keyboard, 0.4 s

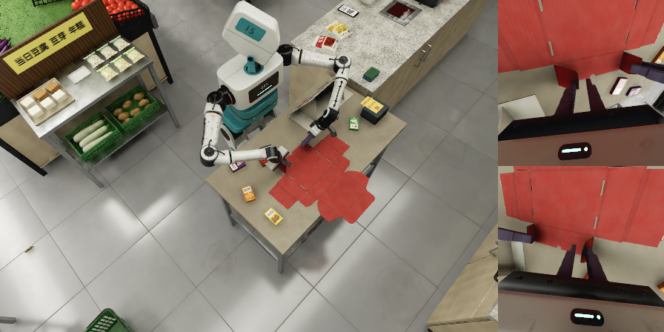R 74 1591 870, 26 93 26, -66 37 -65, 26. L 202 1589 1005, -46 89 -6, -59 -36 -73, 26. Base. Camera 1664, -7 88 48, 100 8 0

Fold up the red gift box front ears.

R> d23 f34 w23 x1 L> a23 f33 s23 x1
